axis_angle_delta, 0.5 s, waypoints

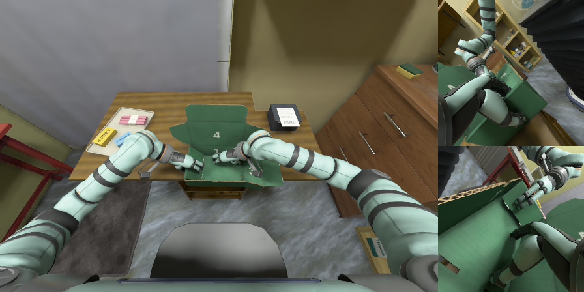R 416 -30 773, 16 1 -99, 10 99 2, 81, tips 13 -7 102, 18 83 105, 3 90 105. L 370 101 800, 0 -17 -98, 3 98 -17, 39, tips 13 -14 105, 18 -64 105, 3 -67 105. Base. Head 0 48. Camera 153 1 1318, 54 0 -84, 0 -100 0

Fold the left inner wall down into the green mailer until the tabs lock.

right position: 0.0 -0.1 -0.9; rotation: -0.97 0.21 0.09 0.8; gripper: 6.6; thumb: 0.4 0.1 0.1; index: 0.2 -1.0 0.2; middle: 0.0 0.0 0.0
left position: 0.1 0.6 -1.0; rotation: 1.00 0.07 -0.01 1.3; gripper: 2.1; thumb: 0.0 -1.1 -0.2; index: 0.0 0.9 -0.1; middle: 0.0 0.7 0.0
base: 0.0 0.0 0.0
